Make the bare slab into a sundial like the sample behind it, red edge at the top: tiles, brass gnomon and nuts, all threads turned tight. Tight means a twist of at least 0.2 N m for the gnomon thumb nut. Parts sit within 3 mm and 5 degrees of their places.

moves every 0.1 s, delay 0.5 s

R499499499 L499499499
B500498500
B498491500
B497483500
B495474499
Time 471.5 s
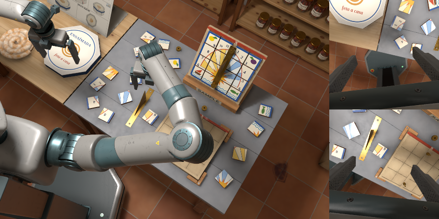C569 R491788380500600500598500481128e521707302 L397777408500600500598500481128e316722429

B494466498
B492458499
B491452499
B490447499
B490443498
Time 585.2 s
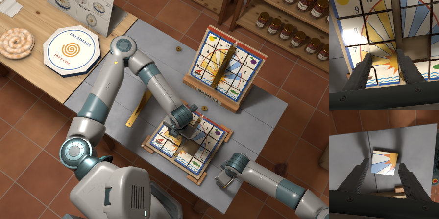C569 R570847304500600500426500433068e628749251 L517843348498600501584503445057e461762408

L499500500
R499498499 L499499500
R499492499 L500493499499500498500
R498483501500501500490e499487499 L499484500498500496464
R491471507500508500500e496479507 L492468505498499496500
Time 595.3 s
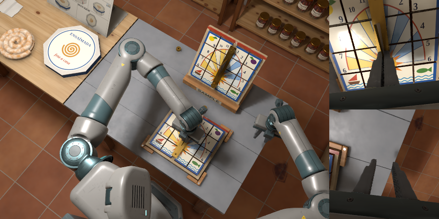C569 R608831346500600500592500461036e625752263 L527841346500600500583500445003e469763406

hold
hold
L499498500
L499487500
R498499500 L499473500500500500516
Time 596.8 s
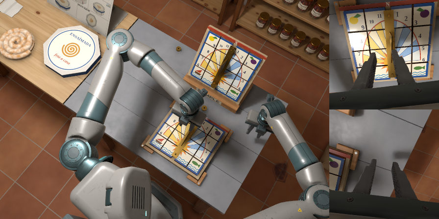C569 R598832353500600500593500464036e623753270 L526820358501600500588499452036e460751408

R436517546501494500500 L495499583501484500500
R440517543501494500500 L495502583501484500500
R451514535501495500500 L495506582501484500500
R463510526501496500500 L495511582502484500500
R478505515 L496519582502484500500
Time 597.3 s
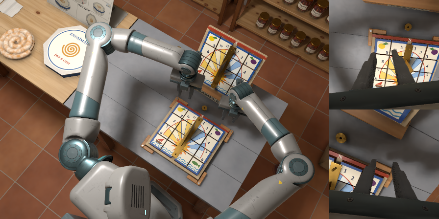C569 R573838372500600499596500473036e609756294 L524810390500600499596499472036e443746411

L496526582502484500500e516515501
R496500501 L497534581502484501500e523518499
L496539582502484500500e532522499
L496545577502485500500e539527497
L496548571502486500500
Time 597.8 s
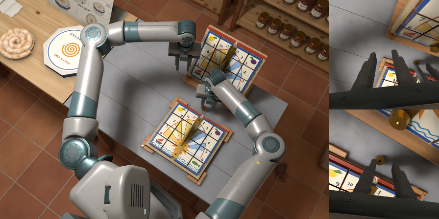C569 R552844387500600499598499480036e592761313 L522812423501600499600499493036e437749412

L497552559502489500500
L498555544502491500500
L499547528
L499530514
hold
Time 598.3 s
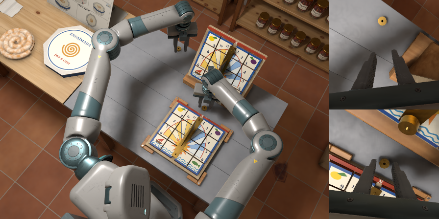C569 R550845388500600500598500480036e590762315 L520827456500600498599500515036e445756412

hold
hold
R500499499
hold
hold
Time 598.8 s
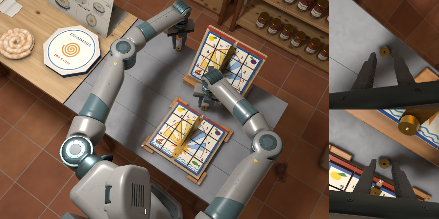C569 R550845389500600500598500480036e590762315 L518844471501600498597500525036e460768408

L500499497
R501499498 L501498496
L501498495
R502499498 L501498496
hold
hold
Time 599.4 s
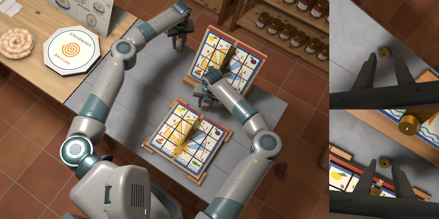C569 R550845389500600500598500480036e589762315 L519845471501600499597500525036e460769408

hold
R499508498500507500500 L499507498501495501500
R499516497501513501500 L498515498501491501500
R499520497501513501500 L498519498501491501500
R500517498 L499516498
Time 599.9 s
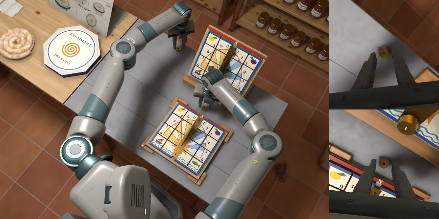C569 R550845388500600500598500480036e590762314 L519845471500600500597500525036e460769408

R500510498500504500500 L500509497500497500500
R500504498500502500478 L499504497500499500479
hold
L499499498
R500499499
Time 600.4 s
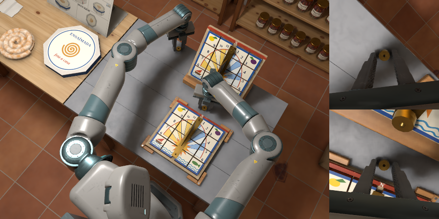C569 R550850388500600500595500469036e590764314 L519849471499600500595500532036e461771408

R500497499 L500496498
R500485499 L500484498
R498470498500499499500 L499470496500499499500
R491455494500494499500 L498459487e482476506
R481448487500488500500 L496456474500498499500
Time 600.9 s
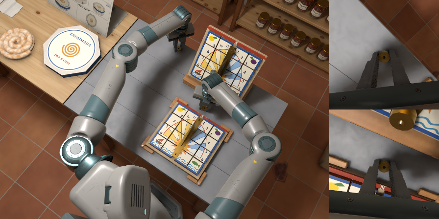C569 R550852388500600500594500467023e590766314 L519851471499600500594501533025e461772408

R468451479500479500500 L494464458500496500500
R457458472499473500500 L492473445499494500500
R450469464499466500500 L492483433499493500500
R445478456499460500500e496491502 L493491422499492500500e460492505
R446487447499455500500e497490501 L496495414499491500500e468494503
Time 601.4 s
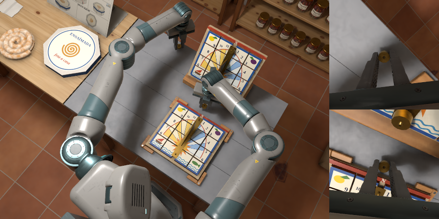C569 R549843387500600500595500470023e590762314 L519843469500600500594500534025e458768409

R450493439499452501500e501494498 L500497410498491500500e479495502
R459497432499451501500e505494495 L505498409498491500500
R469500425499451501500 L511499410498490500500
R479504422499452501500 L518499412498490500500
R487511421499455500500 L525500413499490500500
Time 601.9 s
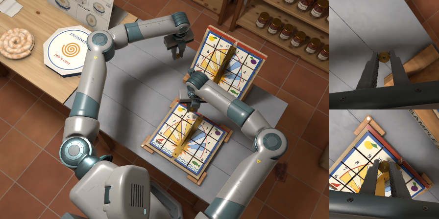C569 R531829375501600500599499512023e590752314 L517835446500600502591499542025e439761412

R493519429499461500500 L531499415499490500500
R496528444499470500500 L537499416499491500500e555499492
R498527462499480501500 L540499420499491500500e560498489
R499519479499489501500 L542500425499491500500e562497486
L537503436499492500500e556501485
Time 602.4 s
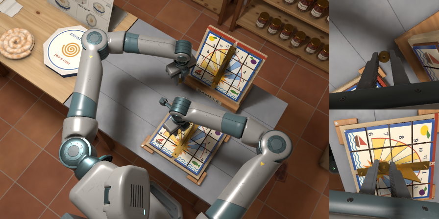C569 R517828347500600501570499571023e592749311 L521834412501600501584499554025e435759413

L529508450500494500500e547508486
L519509467e531509490
L510507482e517506494
Le506505498
hold
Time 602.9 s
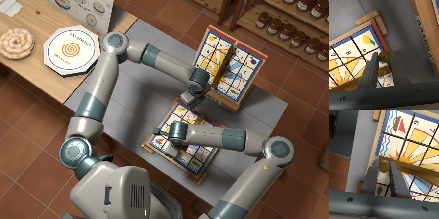C569 R516837330500600500543500590023e596756308 L534834383500600500577500563025e454758410

hold
L500499498
hold
hold
hold
